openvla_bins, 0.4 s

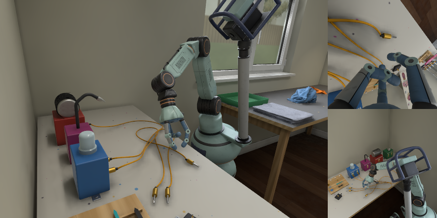R 51 136 755, 22 96 -16, 43 -24 -87, 31, tips 0 28 102, 19 11 146, -18 10 147. Base. Camera 1243, 4 -95 -32

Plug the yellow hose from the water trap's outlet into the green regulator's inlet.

147 127 143 125 88 113 55 128 128 128 128 128 128 128 128 128 128 128 128
